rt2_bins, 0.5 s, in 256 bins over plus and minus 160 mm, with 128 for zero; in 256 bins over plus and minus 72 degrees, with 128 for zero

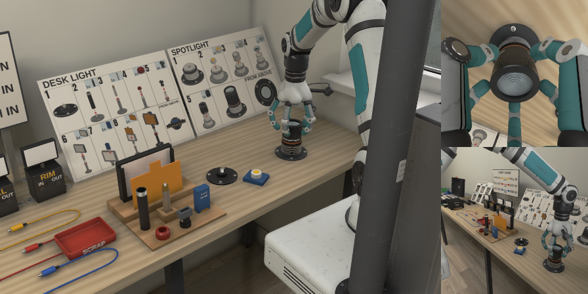R 585 -220 91, 0 0 -100, 11 99 0, 70, tips 0 -43 146, 41 -13 146, 25 35 146, -25 35 146, -41 -13 146. Base. Camera -423 683 753, 74 -47 -48, -55 -84 -2

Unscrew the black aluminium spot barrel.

0 128 128 128 127 128 28 142 128 128 128 128 128 128 128 128 128 128 128 128 128 128 128 128 128 128
